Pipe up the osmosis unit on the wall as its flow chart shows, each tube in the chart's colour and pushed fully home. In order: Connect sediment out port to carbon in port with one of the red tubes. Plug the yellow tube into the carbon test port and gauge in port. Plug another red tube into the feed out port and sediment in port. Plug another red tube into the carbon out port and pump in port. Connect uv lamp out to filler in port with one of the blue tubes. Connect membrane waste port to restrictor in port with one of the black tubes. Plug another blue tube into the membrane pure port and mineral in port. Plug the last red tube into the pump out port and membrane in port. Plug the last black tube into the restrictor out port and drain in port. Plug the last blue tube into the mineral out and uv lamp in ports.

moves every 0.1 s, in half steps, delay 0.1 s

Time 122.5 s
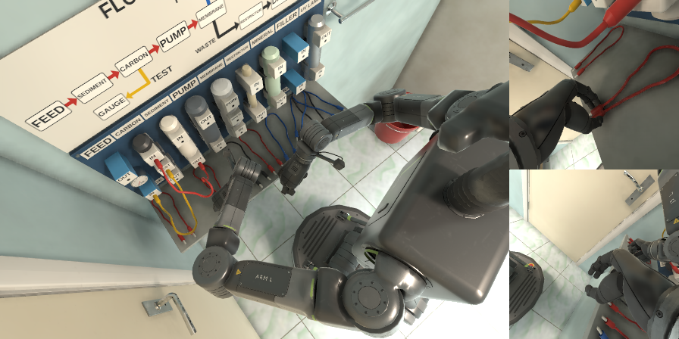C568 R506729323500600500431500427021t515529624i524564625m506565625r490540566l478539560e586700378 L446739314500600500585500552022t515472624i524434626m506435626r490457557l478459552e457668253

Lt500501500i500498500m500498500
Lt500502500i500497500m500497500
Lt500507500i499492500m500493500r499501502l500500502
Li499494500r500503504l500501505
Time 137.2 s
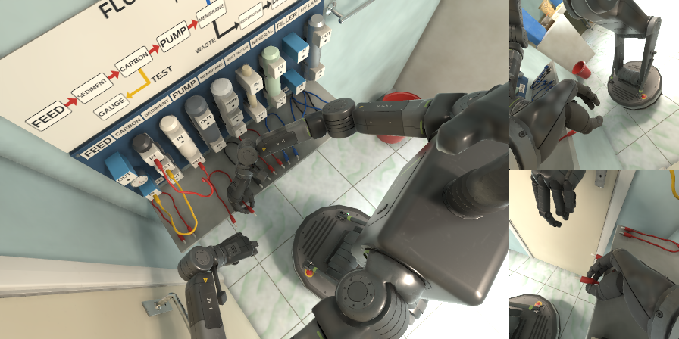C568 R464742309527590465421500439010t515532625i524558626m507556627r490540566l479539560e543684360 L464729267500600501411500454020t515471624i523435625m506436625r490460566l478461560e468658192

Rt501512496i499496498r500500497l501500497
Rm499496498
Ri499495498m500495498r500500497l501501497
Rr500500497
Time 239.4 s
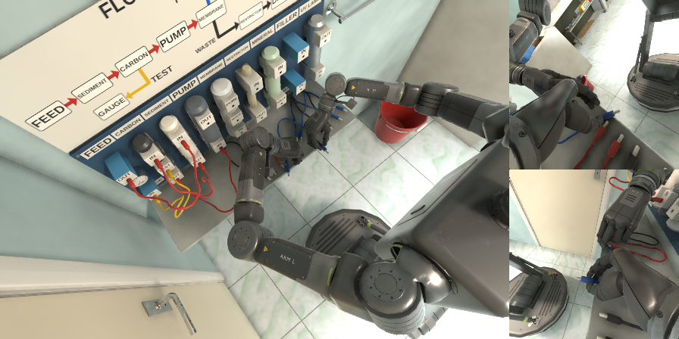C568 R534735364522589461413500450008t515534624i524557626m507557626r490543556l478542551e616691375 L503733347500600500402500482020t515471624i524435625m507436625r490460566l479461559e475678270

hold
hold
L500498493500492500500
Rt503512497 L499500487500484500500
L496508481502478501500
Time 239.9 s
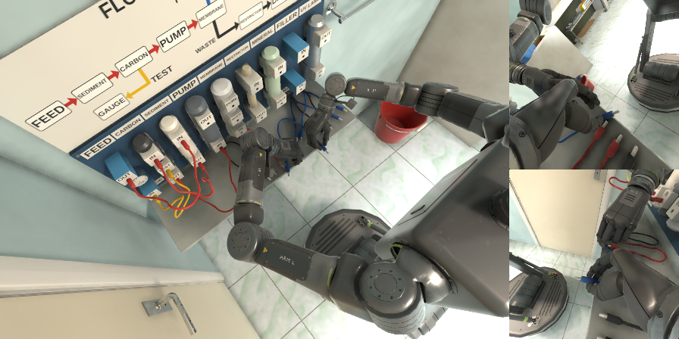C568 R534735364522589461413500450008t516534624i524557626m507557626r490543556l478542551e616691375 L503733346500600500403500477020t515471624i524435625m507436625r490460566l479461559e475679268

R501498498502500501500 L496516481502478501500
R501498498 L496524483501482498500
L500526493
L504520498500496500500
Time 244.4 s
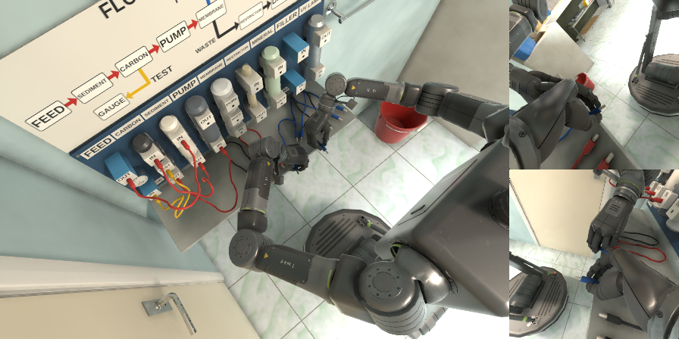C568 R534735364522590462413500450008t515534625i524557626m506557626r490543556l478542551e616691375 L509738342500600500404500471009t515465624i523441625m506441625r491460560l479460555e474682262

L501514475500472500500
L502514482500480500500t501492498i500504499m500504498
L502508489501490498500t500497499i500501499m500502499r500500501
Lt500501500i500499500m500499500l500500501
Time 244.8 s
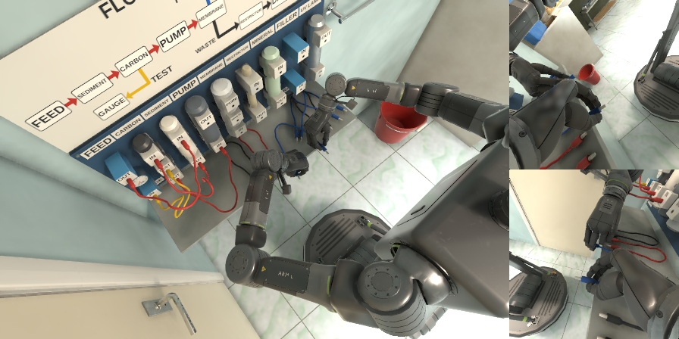C568 R534735363522590462413500450008t515535625i524557626m507557626r490543556l478542551e616691375 L510740338500600500410500456010t515465624i524441625m507441625r491460558l479460553e474683255

L501498498500498500500t500501500i500498500m500499500
Lt500501500i500498500m500498500
Lt500502500i500497500m500498500
Lt500506500i500495500m500494500r500500501l501500501
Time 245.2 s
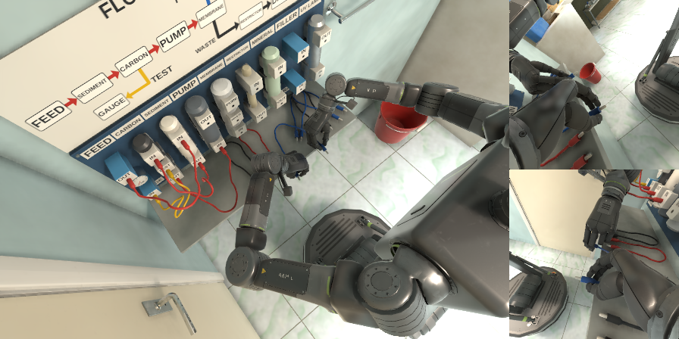C568 R534735364522590462413500450008t515535625i524557626m507557626r490543556l478542551e616691375 L510741338500600500411500455013t515467625i524439625m507439626r491460559l479460554e473683255

Lm500495500r500500503l500500502
Lm500497500r499500503
Lr499499503
Lr500499503l500500502
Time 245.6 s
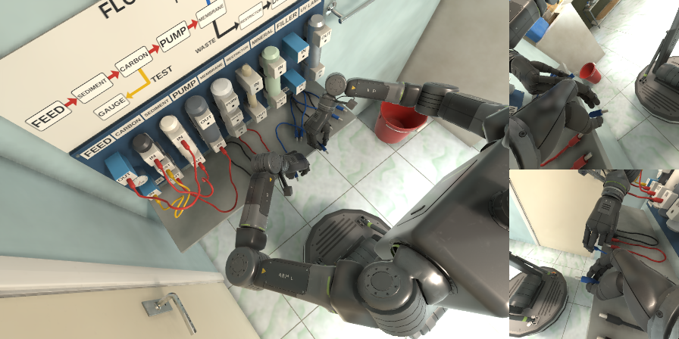C568 R534735363522590462413500450008t515535625i524557626m507557626r490543556l478542551e616691375 L510741338500600500411500455024t515473625i524434625m507433626r490460562l479460556e473683255

Lr500500502
L501500498498500499500r500500502
L498502503490500494500r500500502l500500501
L494504510476500485500l500500501
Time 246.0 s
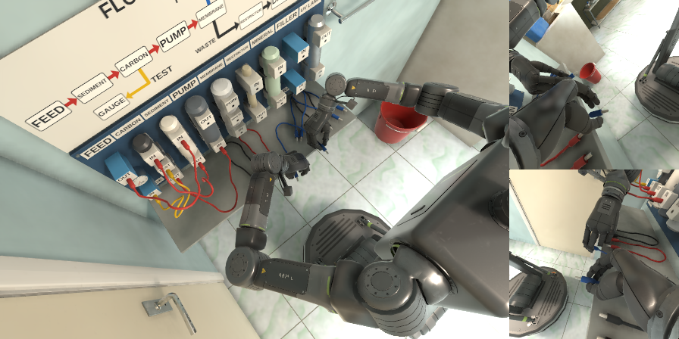C568 R534735363522590462413500450008t515535625i524557626m507557626r490543556l478542551e616691375 L510741338501600499411500455024t515473624i524434625m507433626r490460565l478460557e474684256

Rt503513496 L491504518460500477500
L490506524449500475500
L493506522450500478500l500501501
L495504516461502483500
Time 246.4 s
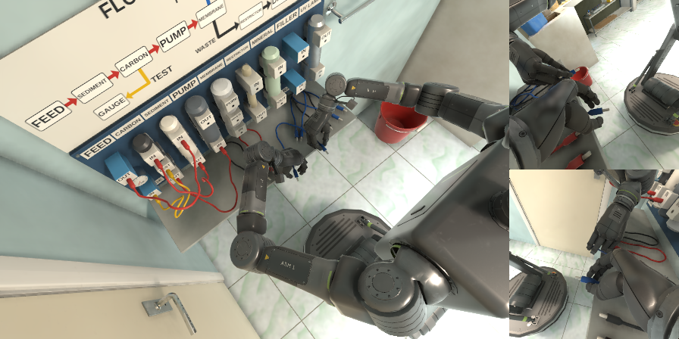C568 R533735363522590462413500450008t516535625i524558626m506557626r490543556l478542551e616691375 L508742340513597478411501455024t515473624i524434625m507433626r490460566l478460558e477683267

L499502506478500491500l501501501
hold
L499498497
hold
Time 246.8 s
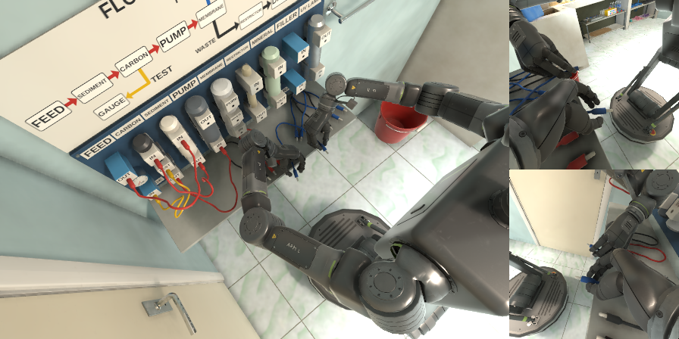C568 R534735364522590462413500450008t516535625i524558626m506557626r490543556l478542551e617691375 L508742342520589460411500455024t515473624i524434625m507433626r490460566l479461560e482682279

hold
hold
L502500501500506500500
L502498501500512500500
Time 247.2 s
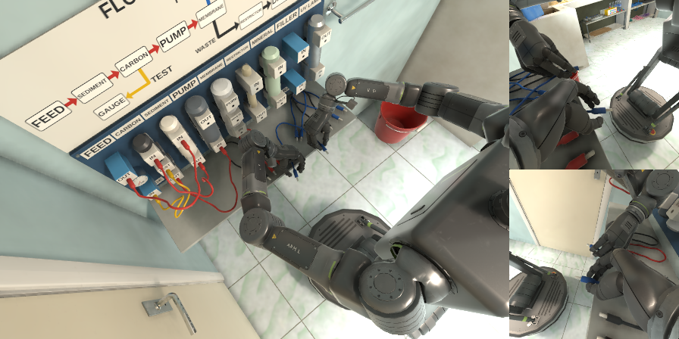C568 R534735364522590462413500450008t516535625i524558626m506557626r490543556l478542551e616691375 L508742342520590460410500456024t515473624i524434625m507433626r490460566l479461560e482682279

L502498501502514501500
L499498502502512501500
L502498501500508500500
L502496501500504500500
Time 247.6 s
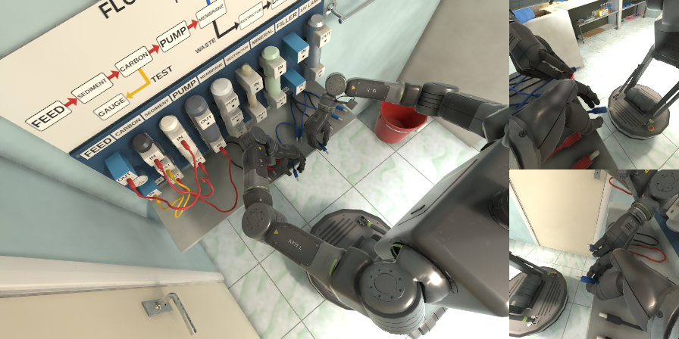C568 R534735364522590462413500450008t516535625i524558626m506557626r490543556l478542551e616691375 L508743342516590459407500463024t515473624i524434625m507433626r490460566l479461560e484681283

L501498498
Lt500497500i500501501m500504500
Lt500494500i500504501m500506500
Li500505500m500506500
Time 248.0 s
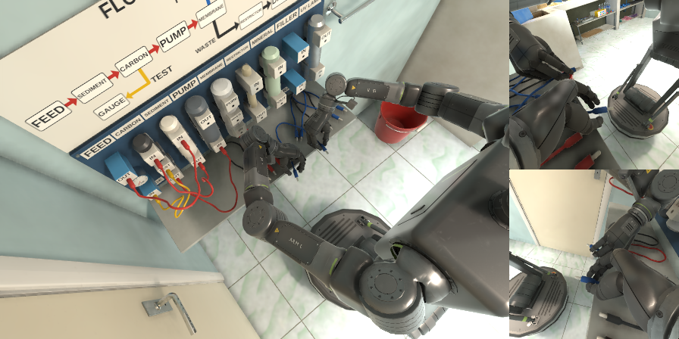C568 R534735364522590462413500450008t516535625i524558626m506557626r490543556l478542551e616691375 L508743342516590459407500464019t515470625i524435626m507437626r490460566l479461560e484681283

Lt500495500i500507500m499506500
Lt500495500i500507500m500506500
Lt500495500i500506500m500506500
Lt500500499i500507499m500501499
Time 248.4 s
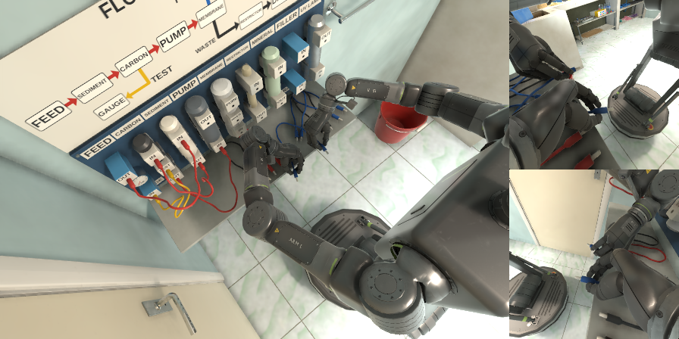C568 R534735364522590462413500450008t516535625i524558626m506557626r490543556l478542551e616691375 L508743342516590459407500463009t515467625i524442626m507442627r490460566l479461560e484681283

Lt501495498i499503499m499503498r500500499
Lt501489496i499503498m499504497r500500497l500500498
Lt502486496i499503498m500505498
Lt501490497m500504498r500500497l501500497
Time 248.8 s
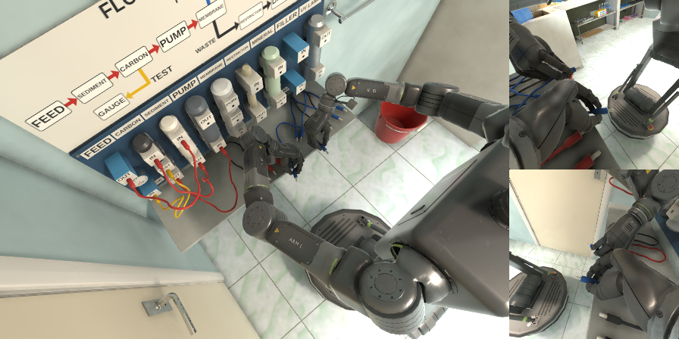C568 R534735364522590462413500450008t516535625i524558626m506557626r490543556l478542551e616691375 L508743342516590459407500463008t515466624i524443626m506443625r490460565l479461558e484681283

Lt501491498r500500497
Lr500500497l501499497
Lr500500497
hold
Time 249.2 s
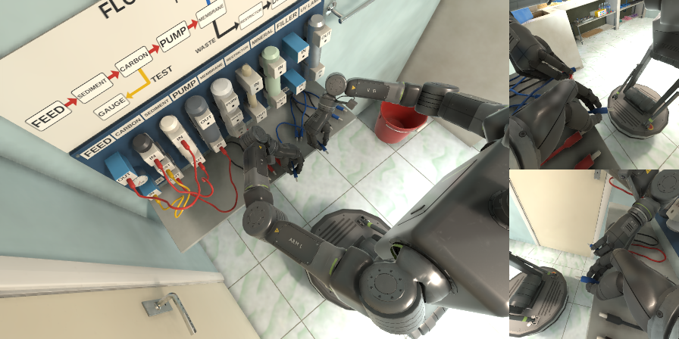C568 R534735364522590462413500450008t516535625i524558626m506557626r490543556l478542551e616691375 L508743342516590459407500463007t515465624i524443625m506443625r490460561l479460555e484681283

Lr500500497l500500498
Lt501490497i498505498l500500498
Lm500505498l500500498
R503496495t502517494i498492497m499492495 L503496495t502486495i498507497m500507497r499499498l500499499
R506494490t502518494i498491497m499491495 L506492490t502485495l500499499
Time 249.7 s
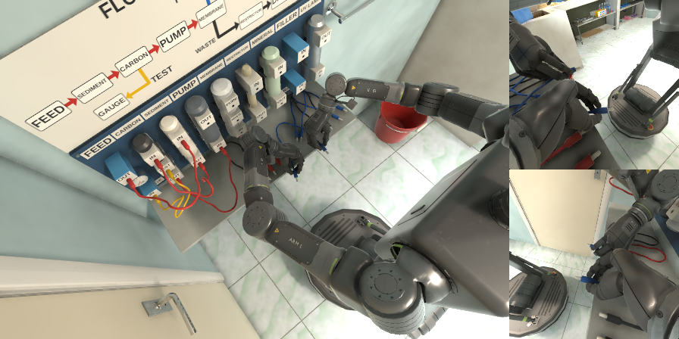C568 R534735364522590462413500450008t516535625i524558626m506557626r490543556l478542551e616691375 L508743342516590459407500463007t515465624i523443625m506443625r491460558l479460552e484681283

R513488482 L513488482i499508498
R519484474 L519484474t502485495m499508497r500498499l500499499
R526476469503496507500 L528474470507504500500
R533466466506490513500 L533462469518510502500t502484495i498509497
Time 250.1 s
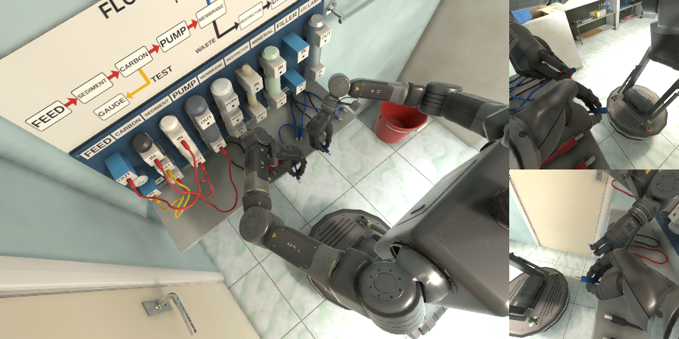C568 R537732359521590463414500450007t516535624i524558626m506556625r490543556l478542551e621692375 L511740338516590460407500464006t515465624i524443626m506443626r490458556l478458551e481682277

R540454471514482523500 L543448473531518503500m499508496
R545446474521474534500 L550436480545528504500
R546440486531466545500 L552426492558536506500t502482494i498509497m500509496
R545436495539458555500 L552418504569546510500
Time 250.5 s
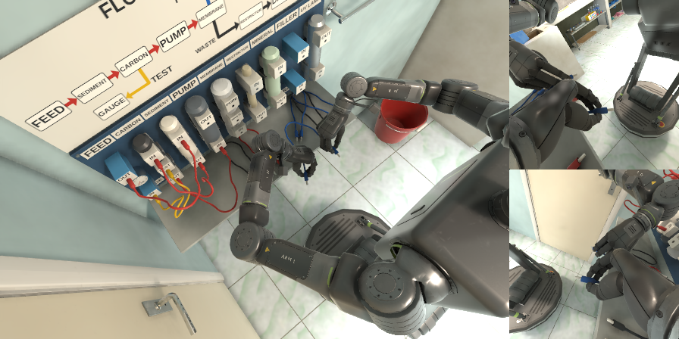C568 R544723356507597477423490437007t516535624i524558626m506556625r490543556l478542551e633690376 L519729336508598483402505481006t515465624i524443626m506444625r490457556l478458551e475680268

R544434509547450560500 L550412517579554517500
R539434520555446563500 L547412530585560522500i498510496
R539432529563442565500 L544410539588564529500
R538432533569440567500 L542410543588568536500
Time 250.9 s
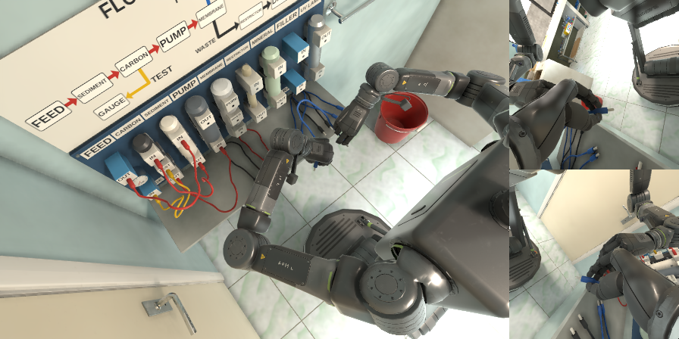C568 R550711360469595508454492411007t516535624i524558626m506556625r490543556l478542551e648684378 L528713343498593536402491518006t515465625i524444626m507444626r490457556l478458551e472676266

R539430536576436567500 L545406545587570545500
R538428538583438564500 L544406546584570550500
R538428538587438561500t501517494i498490496m500493497 L541406547578570556500
R537428539590440556500 L538408545573568560500
